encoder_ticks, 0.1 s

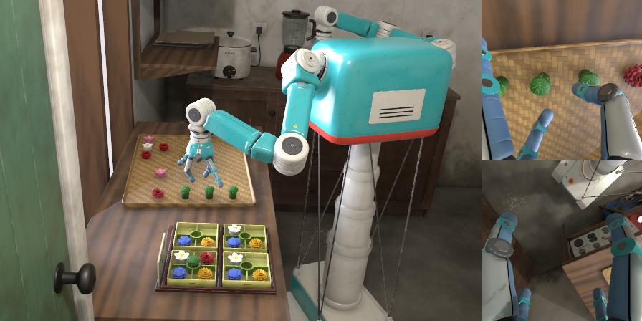R joints 91 19 -57 98 93 -105 7, 353 21 280, 0 0 -100, 0 100 0, 126, tips 0 -73 123, 72 0 123, 0 72 123, -72 0 123. L joints -50 24 64 121 -120 106 74, -25 609 78, 2 1 -100, -44 90 0, 37, tips 0 26 123, 96 0 109, 0 -25 123, -93 0 111. Torso joints 471. Base. Camera -1352 978 792, 84 -32 -43, -33 -94 5
3080,2268,1394,3165,3102,852,2125,126,0,-73,123,72,0,123,0,72,123,-72,0,123,1481,2323,2776,3429,686,3256,2894,37,0,26,123,96,0,109,0,-25,123,-93,0,111,471,0,0,2048

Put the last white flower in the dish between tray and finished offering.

3079,2267,1393,3165,3101,853,2124,126,0,-73,123,72,0,123,0,72,123,-72,0,123,1500,2438,2693,3396,712,3226,3007,37,0,26,123,97,0,109,0,-25,123,-96,0,108,472,0,0,2048
